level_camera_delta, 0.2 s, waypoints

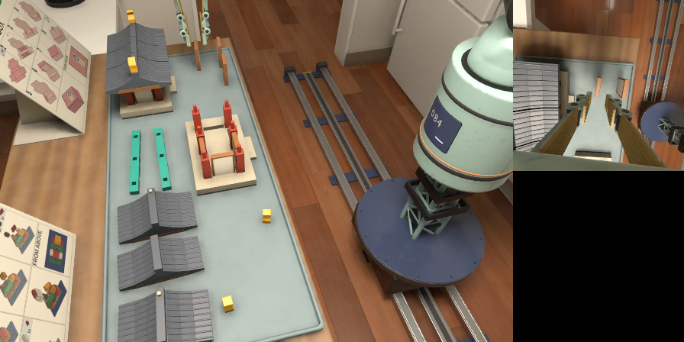R -191 640 1090, 1 100 -2, 99 0 16, 36. Camera 771, 0 76 65, 100 0 0

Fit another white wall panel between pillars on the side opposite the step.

R492503522502501501500
